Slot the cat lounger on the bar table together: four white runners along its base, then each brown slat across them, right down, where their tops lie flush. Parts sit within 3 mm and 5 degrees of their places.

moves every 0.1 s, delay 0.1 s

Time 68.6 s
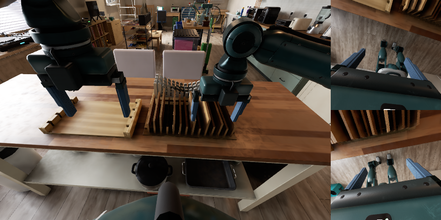C542 R533571318500600500600500498110e601535293 L461551302500600500600500498110e389508283 E501541

hold
B502501504
B506505513
B512511526
B517517539
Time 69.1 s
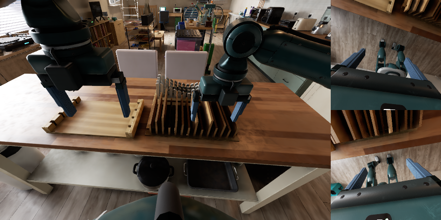C542 R533571319500600500600500498110e602535292 L461551302500600500600500498110e389508284 E501541

B522522551
B526526561
B529529568
B531531573
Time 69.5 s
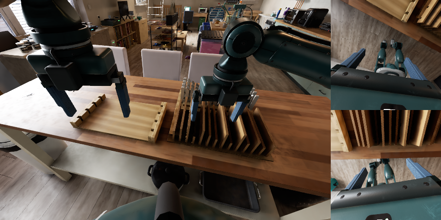C542 R533571318500600500600500498110e604535289 L461551302500600500600500498110e391508284 E501541

B533532576
B533532577
B531532574
B530531571
